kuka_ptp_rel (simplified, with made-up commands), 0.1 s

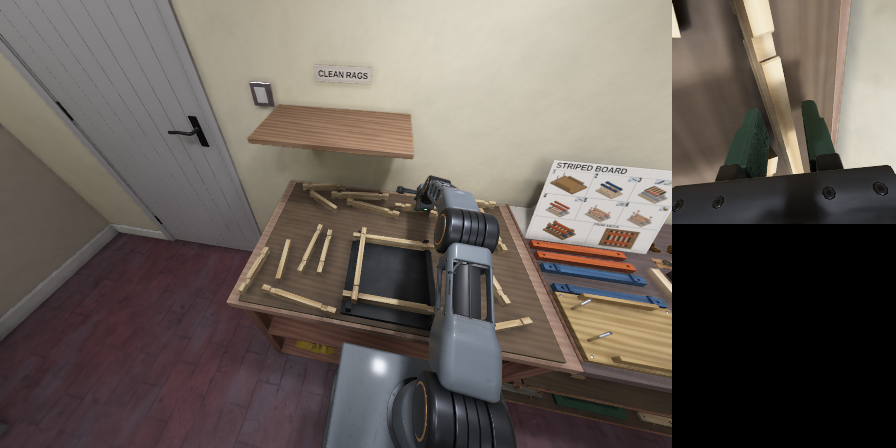R joints 3 63 55 8 31 77, 764 -23 867, 51 4 -86, 85 7 51, 32. Torso joints 480. Base. Camera 17 182 1506, 66 13 -74, 20 -98 0

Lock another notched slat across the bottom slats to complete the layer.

PTP_REL {A1 0.02, A2 1.45, A3 -1.59, A4 0.22, A5 0.26, A6 -0.41}
